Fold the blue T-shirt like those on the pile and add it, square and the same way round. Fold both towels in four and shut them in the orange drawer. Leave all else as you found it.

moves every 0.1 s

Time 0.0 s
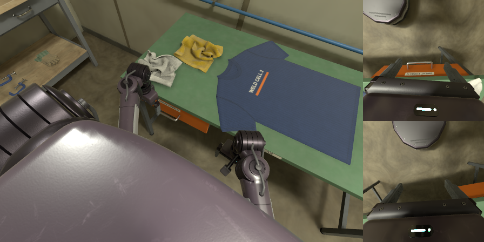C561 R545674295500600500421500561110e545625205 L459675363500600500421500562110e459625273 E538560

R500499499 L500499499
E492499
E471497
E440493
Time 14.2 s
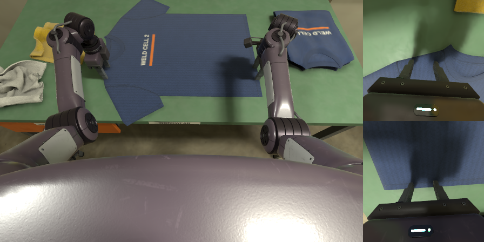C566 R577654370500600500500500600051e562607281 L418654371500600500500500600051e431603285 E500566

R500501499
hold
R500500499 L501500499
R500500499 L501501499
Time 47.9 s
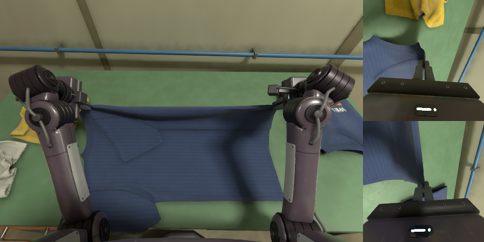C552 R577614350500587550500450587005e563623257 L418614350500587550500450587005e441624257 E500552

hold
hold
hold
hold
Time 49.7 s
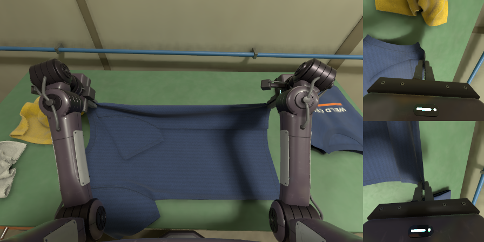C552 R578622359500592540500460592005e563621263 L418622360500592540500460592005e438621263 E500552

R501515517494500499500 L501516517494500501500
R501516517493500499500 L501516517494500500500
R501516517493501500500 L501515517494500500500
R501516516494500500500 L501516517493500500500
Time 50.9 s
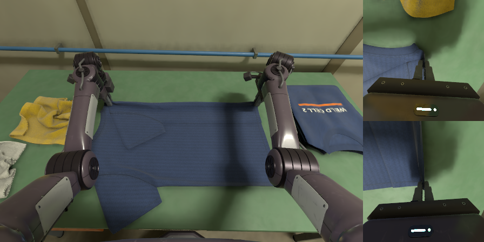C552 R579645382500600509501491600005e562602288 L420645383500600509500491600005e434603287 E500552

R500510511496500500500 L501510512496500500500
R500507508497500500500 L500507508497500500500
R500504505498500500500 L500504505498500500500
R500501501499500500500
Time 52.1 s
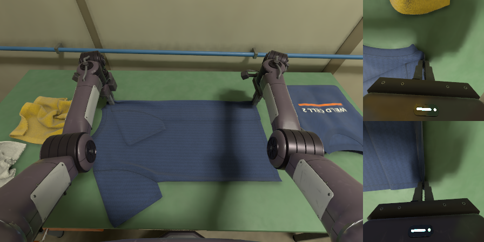C552 R579649386500600504500496600005e561592295 L420649386500600504500496600005e433594294 E500552

R500500497500500500531 L500499498499501500531
hold
R500499498 L500499498500500500500
hold
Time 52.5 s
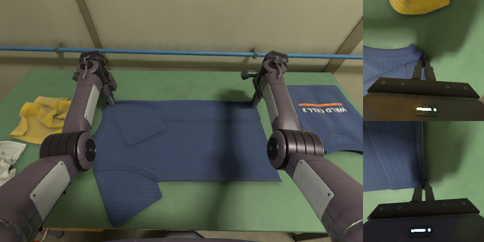C552 R579649385500600504500496600015e561593295 L420649386500600503501497600016e433594294 E500552

hold
hold
hold
hold
R500496498500500499503 L500496499501500500503
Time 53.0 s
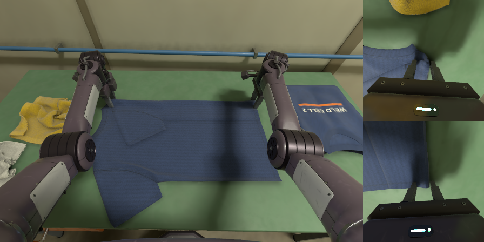C552 R579649385500600504500496600036e562593295 L420649386500600503501497600036e433594294 E500552

R500491500501500499500 L500491500
R500484501502500500509 L500485500502500501509
R500478500503500500500 L500478501503500501500
R500475498504500500512 L501475499503500500512
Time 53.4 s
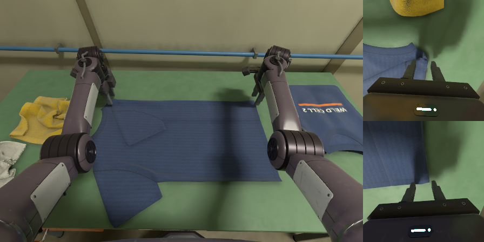C552 R579643386500600506500494600045e562593294 L420643387500600506501494600045e433594293 E500552

R500475496504500500500 L500474496503500500500
R500475494503500500500 L500475493503500500503
R500476491503500500500 L500475492503500500500
R500479491503500500504 L500479491503500500500
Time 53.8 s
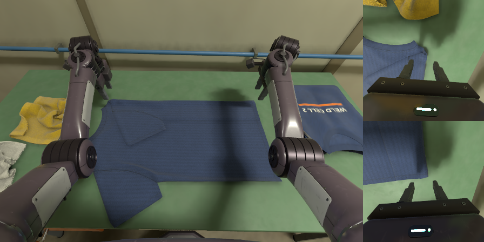C552 R579632384500599512500488599048e563597292 L420632386500599511501489599051e433598291 E500552

R500484491502500500500 L500484491502500500500
R500490494 L500491493501500500500
R500496497 L500496497
hold
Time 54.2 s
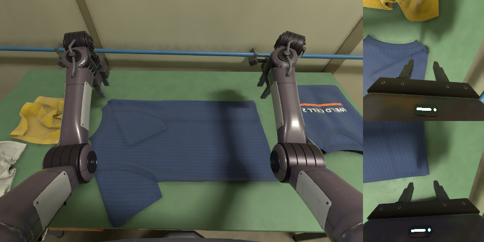C552 R579627382500599514500486599052e564599290 L420627383499599513501487599051e433600290 E500552

hold
hold
R500497498 L500497498
R500491498e499490502 L500491498e500488503
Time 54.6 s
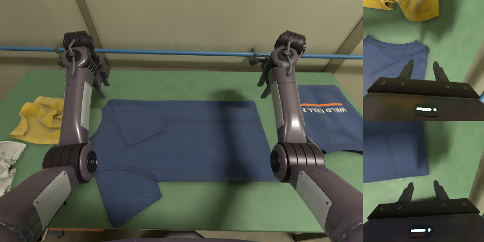C552 R579627382500599514500486599052e564599290 L420627383499599513501487599051e433600290 E500552

R500482498e499481502 L500482499e500479503
R500476498e499475503 L500475499e500475503
R500475498e499475503 L500474498e500475503
R500476499e499475503 L500476498e500475503
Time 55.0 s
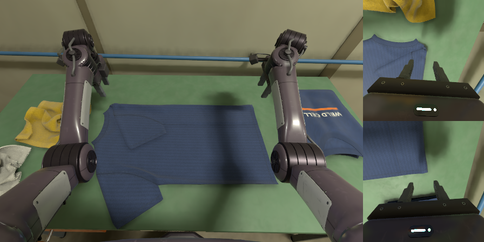C552 R579626382500599514500486599052e565599290 L420626383499599513501487599051e433599290 E500552

R500478499e499476503 L500479499e500476503
R500481499e499477503 L500481499e500477502
R500486499e498479501 L500486499e501479501
Re498487501 Le501487501
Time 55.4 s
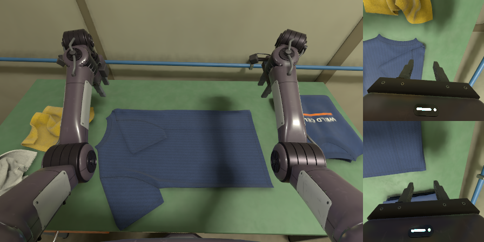C552 R579627382501599514500486599052e564599290 L420627383499599513501487599051e433600290 E500552

L500499498
hold
R500498499
hold
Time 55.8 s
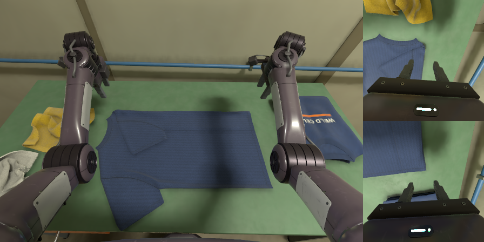C552 R579628382500599513500487599052e564599290 L420628383499599513501487599051e433600290 E500552

B499499500
B491494500
B479485499
B468476498
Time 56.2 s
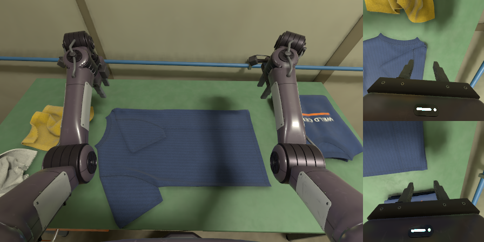C553 R580628381501599513500487599052e566599287 L421628382500599513501487599051e435600287 E500552

B461470498
B460470498
B466474499
B477482499
